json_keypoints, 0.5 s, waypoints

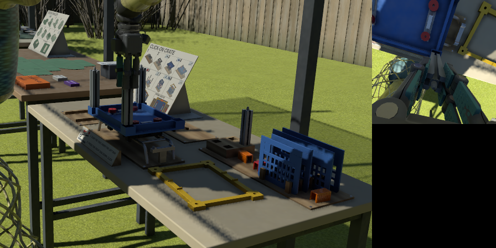R 486 -150 257, 0 0 -100, 7 -100 0, 25. Base. Camera -112 -1554 562, 48 83 -27, 87 -49 5
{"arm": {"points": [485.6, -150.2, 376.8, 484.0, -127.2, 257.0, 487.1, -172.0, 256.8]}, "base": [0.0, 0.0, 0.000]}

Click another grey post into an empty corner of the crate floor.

{"arm": {"points": [489.2, -152.8, 370.5, 488.2, -142.1, 250.6, 489.6, -162.1, 250.4]}}
